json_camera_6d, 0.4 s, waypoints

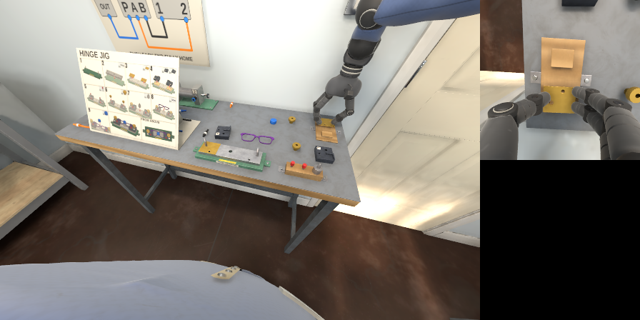R 369 -171 673, 1 66 75, -96 -20 18, 38, tips 0 -29 176, 15 31 178, -15 32 177. Base. Camera 426, 0 -66 -75
{"arm": {"position": [0.369, -0.171, 0.673], "rotation": [-0.266, 0.723, -0.638, -0.964, -0.195, 0.182], "gripper": 0.038, "thumb": [0.000, -0.029, 0.176], "index": [0.015, 0.031, 0.178], "middle": [-0.015, 0.032, 0.177]}, "base": [0.000, 0.000, 0.000]}

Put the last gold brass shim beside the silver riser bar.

{"arm": {"position": [0.367, -0.202, 0.636], "rotation": [-0.267, 0.723, -0.637, -0.964, -0.194, 0.183], "gripper": 0.023, "thumb": [0.000, -0.021, 0.174], "index": [0.015, 0.023, 0.176], "middle": [-0.015, 0.029, 0.177]}, "base": [0.000, 0.000, 0.000]}
